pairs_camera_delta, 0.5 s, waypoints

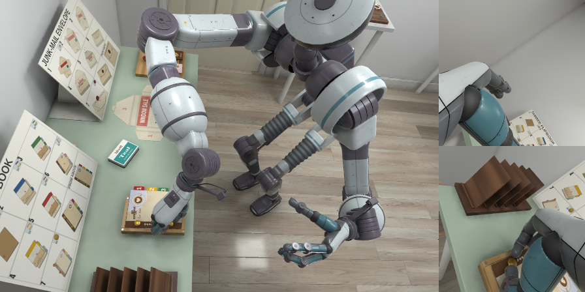R -157 243 965, -16 57 81, -74 47 -48, 8, tips 25 36 133, 27 75 136, 9 55 90. L 188 207 805, -93 -38 -1, 27 -67 69, 119, tips 21 13 152, 30 -130 154, 6 -130 154. Base. Camera 1773, 15 -57 -81

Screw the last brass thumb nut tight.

R: position x=+0 y=+0 z=+0 rotation rx=+0.0 ry=+0.0 rz=+0.1 grip=-8 thumb thumb_x=-14 thumb_y=+6 thumb_z=+0 index index_x=+12 index_y=-7 index_z=-1 middle middle_x=+0 middle_y=+0 middle_z=-1 | L: position x=+0 y=+0 z=+0 | base forward=+0 left=+0 turn_left=+0.0
